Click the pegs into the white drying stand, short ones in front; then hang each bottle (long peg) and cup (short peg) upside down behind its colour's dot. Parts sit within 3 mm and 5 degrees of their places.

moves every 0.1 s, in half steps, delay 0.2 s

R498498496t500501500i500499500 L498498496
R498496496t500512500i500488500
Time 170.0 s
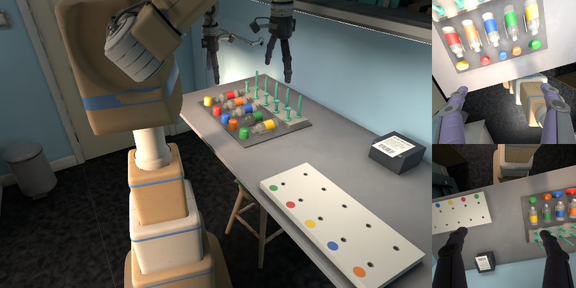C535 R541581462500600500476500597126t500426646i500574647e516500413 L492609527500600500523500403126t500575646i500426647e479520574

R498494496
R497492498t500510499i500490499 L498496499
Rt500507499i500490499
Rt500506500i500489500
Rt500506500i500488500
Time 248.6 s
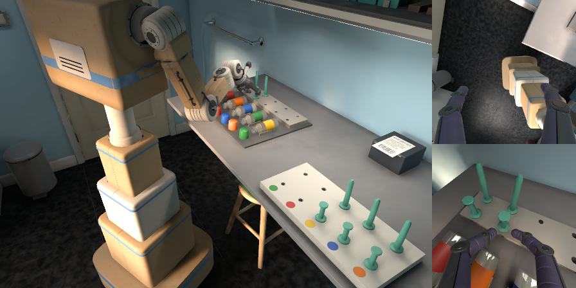C535 R536651571544571555578500438025t500479646i500521647e482620477 L401617588500600500580500439126t500575646i500426647e361536619

hold
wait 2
R501496496
hold
R501498496
hold
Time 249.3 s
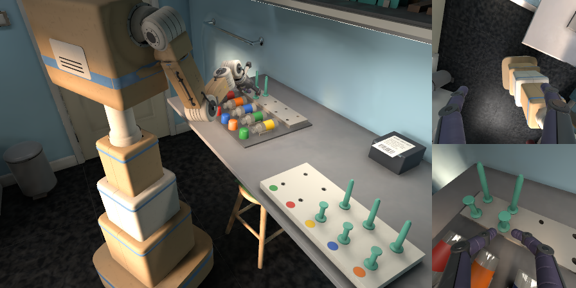C535 R536651571544571556579500438025t500479646i500521647e482620477 L401617588500600500580500439126t500575646i500426647e361536619

hold
hold
R506508509
R514520519
R517524521
R514522519t500505500i500495500
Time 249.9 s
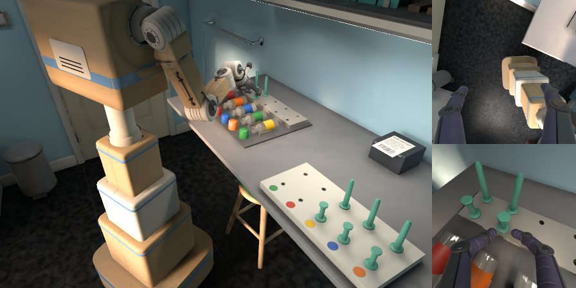C535 R537652572544571555579500438025t500479646i500521647e482619477 L401617588500600500580500439126t500575646i500426647e361536619

R509512511
R502504504t500505500i500495500
Rt500505500i500495500
Rt500505500i500495500
Rt500505500i500495500
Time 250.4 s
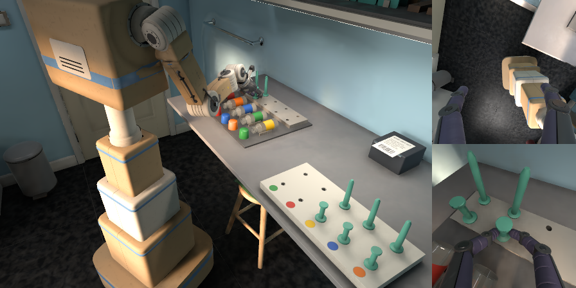C535 R540657576544571555579500438016t500484646i500516647e484618482 L401617588500600500580500439126t500575646i500426647e361536619

R501498498t500504498i500493497
Rt500508495i500485493
Rt500512494i500480490
R499496497
R499486497
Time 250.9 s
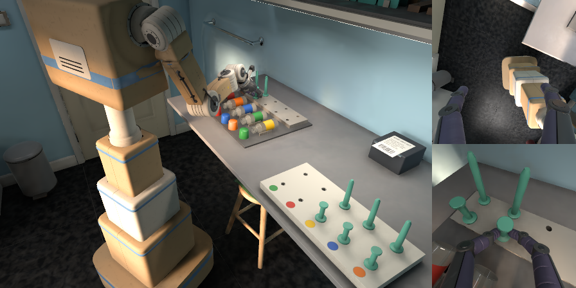C535 R540657576544571555579500438012t500486646i500515647e484618482 L401617588500600500580500439126t500575646i500426647e361536619

R499476497
R498468499
R499464494e509498501
R503458481501502498500e508500491
R511456462501506498500e503504481
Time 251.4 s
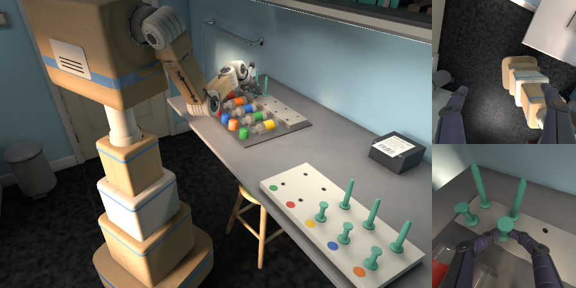C535 R540652576544571556579500438012t500486646i500515647e484618482 L401617588500600500580500439126t500575646i500426647e361536619

R520464439501508498500e498508467
R526474419501510498500
R532482403501512496500
R533486394501514496500
R535488388501516496500
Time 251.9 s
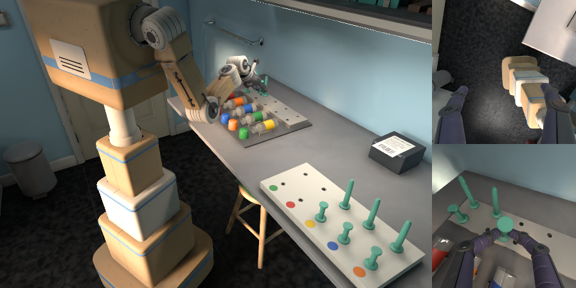C535 R544644562548570553575499434012t500486646i500515647e483620475 L401617588500600500580500439126t500575646i500426647e361536619

R535488391501516496500e469510453
R531488393501516496500e468508461
R530490392501516496500e465506469
R528490388501518496500e465504474
R524490386501520496500e465502476
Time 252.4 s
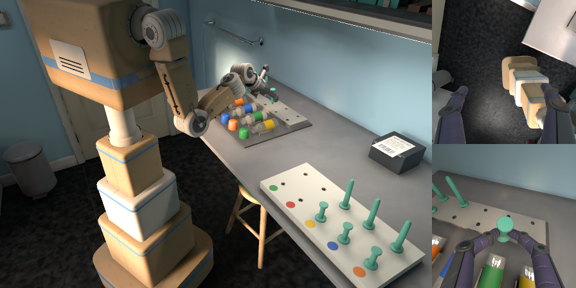C535 R553641534557567547565497424012t500486646i500515647e475623462 L401617588500600500580500439126t500575646i500426647e361536619

R520490388501522498500e470500477
R516492388501522498500e473498472
R511492384499526497500e472498466
R505494385499528497500e469498464
R502494387501530498500e466494465
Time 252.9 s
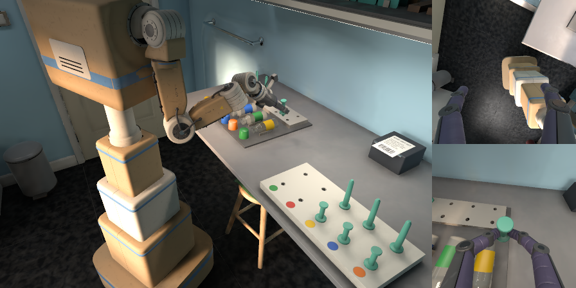C535 R558640504567565536550496414012t500486646i500515647e465623455 L401617588500600500580500439126t500575646i500426647e361536619

R497494387501530498500e463492465
R497496384501530498500
R495500383500530500500
R494504387500530500500
R494506387501530503500
